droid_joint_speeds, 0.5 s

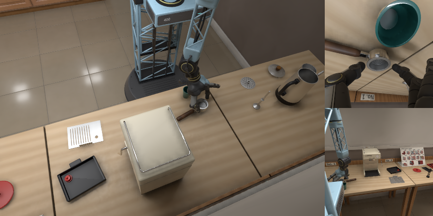R joints 6 44 -5 134 -61 -28 -71, 582 8 50, 32 31 -90, -57 82 8, 74, tips 0 -50 176, 30 124 158, 0 48 178, -30 124 158. Torso joints 566. Base. Camera 1026 -452 958, -45 23 -86, 35 93 6

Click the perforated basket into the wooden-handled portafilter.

[-0.15, -0.08, -0.11, 0.07, 0.25, -0.02, -0.20, 0.52, 0.000, 0.000, 0.000, 0.000, 0.001, -0.002, 0.000, 0.000, 0.000, 0.000, 0.000, 0.000, 0.000, 0.000, 0.000, 0.000]
